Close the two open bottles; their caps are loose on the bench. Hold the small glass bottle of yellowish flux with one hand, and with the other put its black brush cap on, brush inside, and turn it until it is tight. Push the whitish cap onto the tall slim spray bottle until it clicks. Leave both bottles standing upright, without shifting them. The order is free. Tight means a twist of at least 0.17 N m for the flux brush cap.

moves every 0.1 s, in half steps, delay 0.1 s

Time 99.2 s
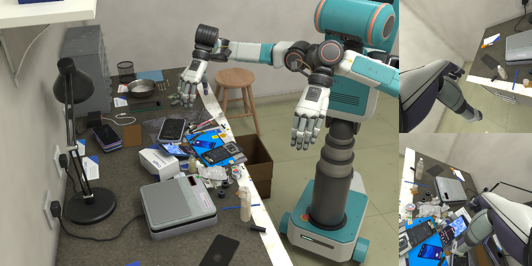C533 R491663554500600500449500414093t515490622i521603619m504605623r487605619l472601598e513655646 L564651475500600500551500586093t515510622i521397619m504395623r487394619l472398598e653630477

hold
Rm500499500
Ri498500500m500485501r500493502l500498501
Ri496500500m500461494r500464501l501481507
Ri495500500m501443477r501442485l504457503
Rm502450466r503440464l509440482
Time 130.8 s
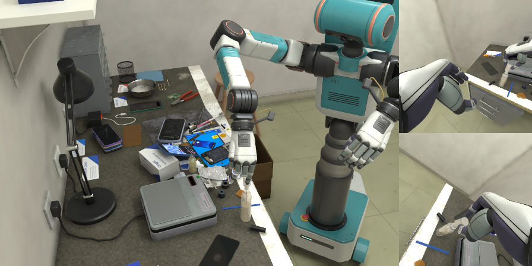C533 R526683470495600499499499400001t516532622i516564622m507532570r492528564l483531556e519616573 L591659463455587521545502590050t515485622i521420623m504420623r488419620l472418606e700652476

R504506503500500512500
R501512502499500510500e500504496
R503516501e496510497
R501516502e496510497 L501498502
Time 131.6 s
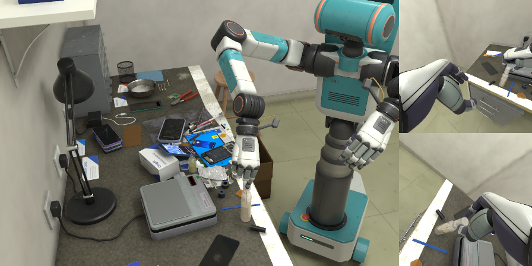C533 R526688470487599499499498400001t516532622i516564622m507532570r492528564l483531556e519616572 L591659463455587521545502590050t515485622i521420623m504420623r488419620l472418606e700653476

hold
R501502502
R501504502
R501506502
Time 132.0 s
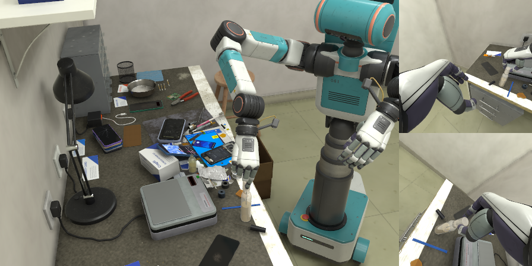C533 R526688470487599498499498400001t516532622i516564622m507532570r492528564l483531556e519617573 L591659463455587521545502589050t515485622i521420623m504420623r488419620l472418606e700652476

R501510502
R503512501
R500510500
R500506500
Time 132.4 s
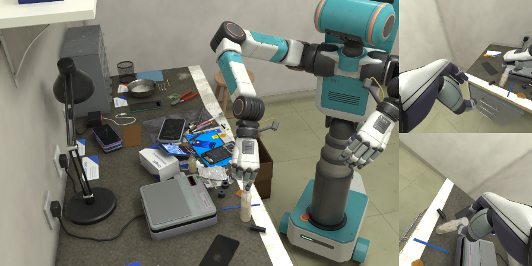C533 R526690470487599498499498400001t516532622i516564622m507532570r492528564l483531556e519617572 L591659463455587521545502590050t515485622i521420623m504420623r488419620l472418606e700652476

hold
R501500502
hold
Ri501491498
Rt501506498i501496499r500500499
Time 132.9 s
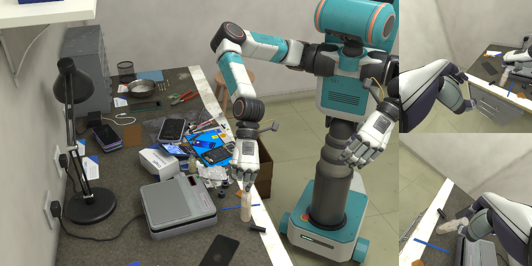C533 R526691470487599498499498400001t516532622i515564622m507533570r492528564l483531556e519617572 L591659463455587521545502590050t515485622i521420623m504420623r488419620l472418606e700652476

Rt500499500i500499500r501500500
Ri500499500r499500500
Rt500499500i499500500r499500500
Rt500499500
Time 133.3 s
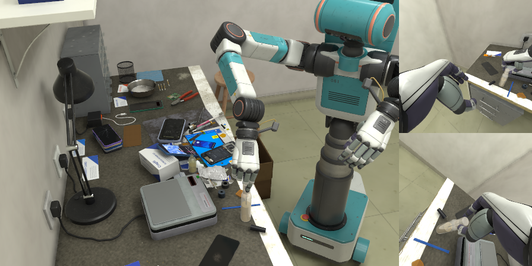C533 R526691470487599498499498400003t515531622i515565623m507533570r492528565l483531556e519617572 L591659463455587521545502590050t515485622i521420623m504420623r488419620l472418606e700652476

Rt500498500i500501500m500500501
Rt500494500i500505500m500500503r500500502l500500502
R501498502t500492500i500508500m500502506r500500505l500500508
Ri500506500m500502507r500502509l500500506 L500500500
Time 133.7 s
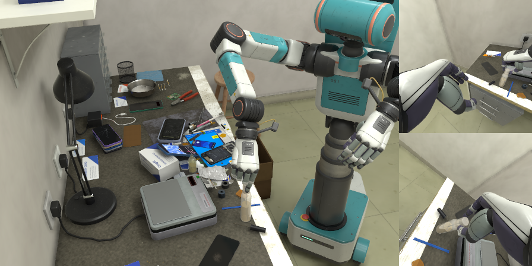C533 R526691470487599499499498400007t515528622i515567623m507533572r492528565l483531557e519618572 L591659463455587521545502589050t515485622i521420623m504420623r488419620l472418606e700652476

Rm500501505l500501508
Rm500500508r500502505
Rm499501507r500501503l500500502 L503498501
R501488502r500501503l500501502
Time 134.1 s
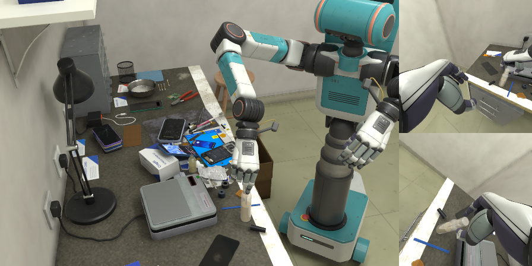C533 R526691470487599498499498400016t515522622i515573623m507534580r492530575l482532566e519618572 L591659463455587521544502590050t515485622i521420623m504420623r488419620l472418606e700652476

R501472502m500501503l500501504 L500498500
R499464503493500495500m500501502
R496466505482500487500m500501502l500500503 L499498503
R494476506474498482500
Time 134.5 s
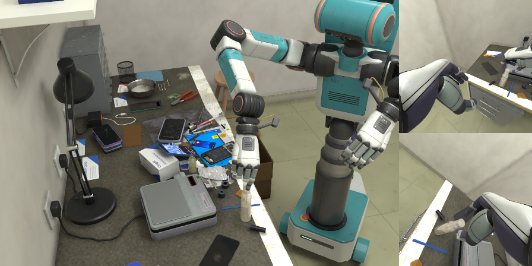C533 R526686470489599496499496400017t515522622i515573623m506535585r492531578l482533569e518616574 L591659463455587521544502590050t515485622i521420623m504420623r488419620l472418606e700652476

R494484506473498481500m500501501
R496490505473498481500
R496490505473498481500
R496492505480498484500
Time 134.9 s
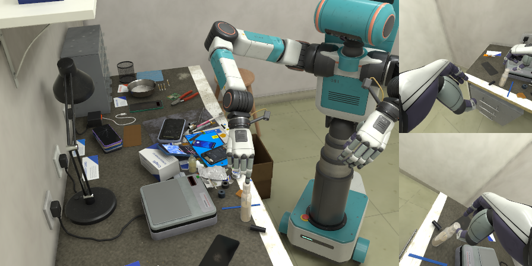C533 R526682470503597476498477403018t515522622i515573623m506536587r492531578l482532570e513621583 L591659463455587521545502590050t515485622i521420623m504420623r488419620l472418606e700652476

hold
hold
L503498501
Ri500499500
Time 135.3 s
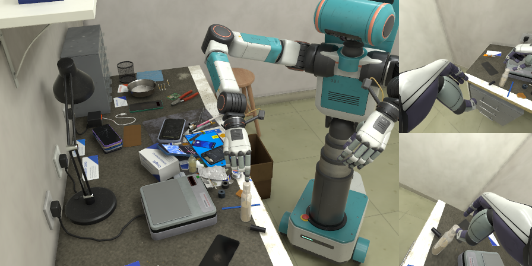C533 R526681470510594468497468405018t515522622i515573623m506536587r492531578l482532570e510624587 L591659463455587521544502590050t515485622i521420623m504420623r488419620l472418606e700652476

Rt506503501i500504500m500501502
Rt529516499i500521498m499508515r499501506l500501502
Rt547536487i504547487m496552536r495528533l496509516
R498498501t544554470i506554477m494594521r490574536l487539532
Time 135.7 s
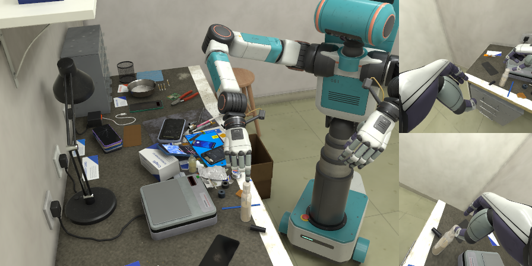C533 R526681470510594468497468405018t526526623i515580623m506538592r491532580l482532571e510624587 L591659463455587521544502590050t515485622i521420623m504420623r488419620l472418606e700652476

Rt518561458i508540476m500598491r492597510l481570519
Rt494548463i508520484r496575487l483572496
R503498501t485527480m503515490
Rt491508494i501500500m501500500r501511491
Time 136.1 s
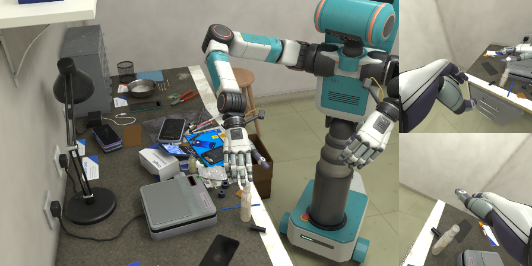C533 R525681470509594468497468405031t568593581i524635598m503643605r482626607l464599598e510624587 L591659463455587521545502589050t515485622i521420623m504420623r488419620l472418606e700652476

Rt496494506i494477517m499482513r500498502l499506494
Rt493479512i491447527m499435517r502459518l501484511
Rt483465511i493430520m501406494r506414505l509445515
Rt472457501i498438505m503421475r508409475l516425495
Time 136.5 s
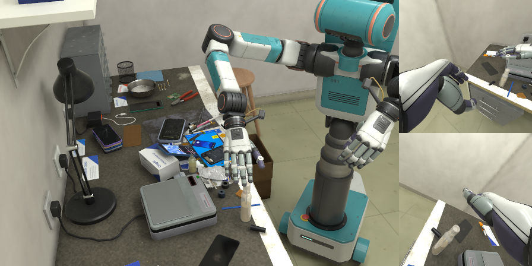C533 R525681470510594468497468405007t555594583i520613615m503619619r483624608l461613589e510624587 L591659463455587521545502590050t515485622i521420623m504420623r488419620l472418606e700652476

Rt474465494i501464497m502460471r505443466l515438473
Rt482477494l514472475
Rt492491498m501494492r501495492l507492486
R501498502t497497498i500497499m501496493r501497492l503498494
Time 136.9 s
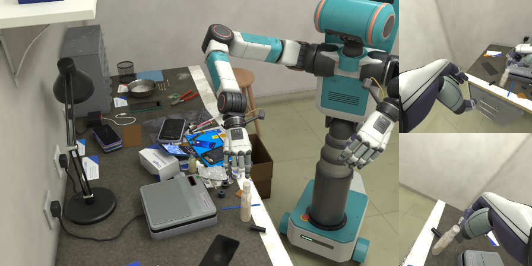C533 R525681470510594468497468405000t526549583i517553620m506540594r490535586l478535578e510624587 L591659463455587521545502590050t515485622i521420623m504420623r488419620l472418606e700652476

R501504502t497498498l502499495
R500516500l500499497
R501520502t499499499i500499500l500500499
R502520503t499500500m500500499
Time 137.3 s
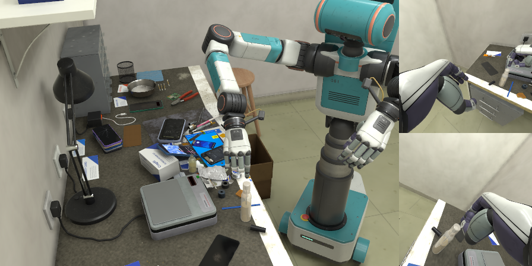C533 R525683471509594468497468405000t522545580i518550619m506536588r491532578l481532571e510624587 L591659463455587521545502590050t515485622i521420623m504420623r488419620l472418606e700652476

R502516503t499500500
hold
Rl500499500
R499498503 L499500503
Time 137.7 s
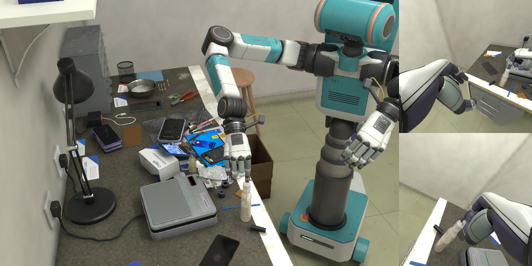C533 R525686471510594468497468405000t522545580i518550619m506536587r491532578l481533571e510625587 L591659463455587521544502590050t515485622i521420623m504420623r488419620l472418606e700652476

hold
R498502501
R499504498
R501506497
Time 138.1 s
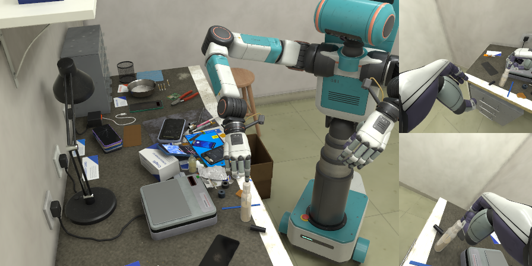C533 R525686471510594468497468405000t522545580i518550619m506536587r491532578l481532571e510625587 L591659463455587521545502590050t515485622i521420623m504420623r488419620l472418606e700652476

R500508500
R501508502
R500506500
R499508498 L500498500
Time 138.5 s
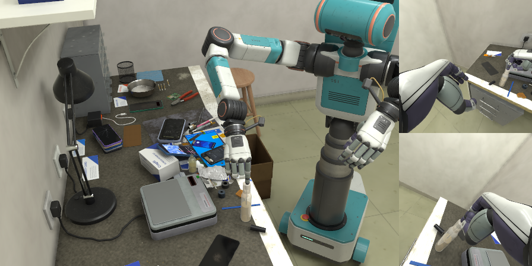C533 R526688471509594468497468405000t522545580i518550619m506536587r491532578l481532571e510626586 L591659463455587521544502590050t515485622i521420623m504420623r488419620l472418606e700652476

R498508501 L499500498
hold
L498500501
hold
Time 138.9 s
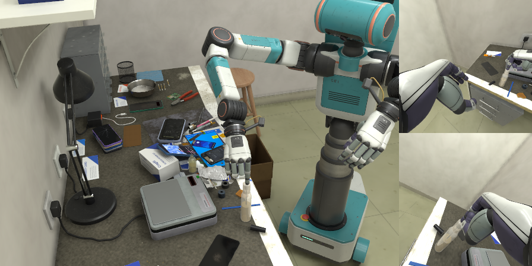C533 R525688470509594467497468405000t522545580i518550619m506536587r491532578l481532571e510626586 L591659463455587521545502590050t515485622i521420623m504420623r488419620l472418606e700652476

R500510500
R502514499 L502498499
R500516500i500499500
R500520500
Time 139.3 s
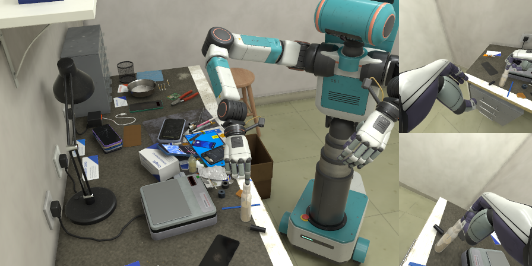C533 R525688470509594467497467406000t522545580i518551620m506536587r491532578l481532571e510626585 L591659463455587521545502589050t515485622i521420623m504420623r488419620l472418606e700652476

R500522500i500498499
R499524503
R499526503i501497499
hold
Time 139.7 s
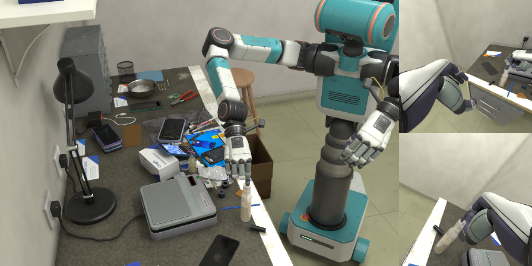C533 R526688470509594466497466406000t522545580i517551620m506536587r491532578l481532571e510627585 L591659463455587521545502590050t515485622i521420623m504420623r488419620l472418606e700652476

hold
Ri500496499
hold
R497526504 L497500499
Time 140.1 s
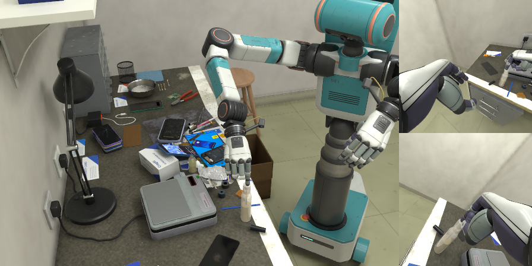C533 R526688470509594466497466406000t522545580i518552620m506536587r491532578l481532571e510627586 L591659463455587521545502589050t515485622i521420623m504420623r488419620l472418606e700652476

R498526505 L499500498
Ri501495498
hold
Ri501494498 L499500498
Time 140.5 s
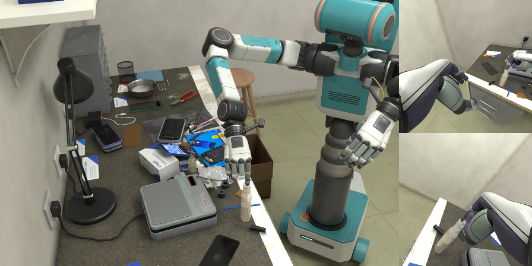C533 R526688470509594466497466406000t522545580i517552620m506536587r491532578l481532571e510627586 L591659463455587521544502590050t515485622i521420623m504420623r488419620l472418606e700652476

hold
R497526506 L497500499
R497526506i501493497
R497526511
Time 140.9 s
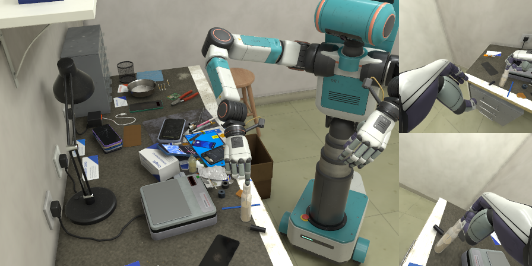C533 R525688470509594466497466406000t522545580i517551620m506536587r491532578l481532571e510627586 L591659463455587521544502590050t515485622i521420623m504420623r488419620l472418606e700652476

Ri501492497
Ri501494498
hold
hold
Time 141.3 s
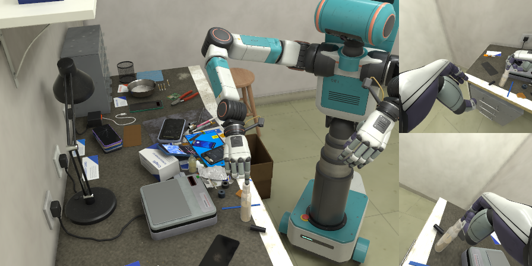C533 R525688471510593466497466406000t522545580i517553620m506536587r491532578l481532571e510627587 L591659463455587521544502590050t515485622i521420623m504420623r488419620l472418606e700652476

R498524505i501491497
R497518504e498510497
R499512503i502490496
R500508500i502490496
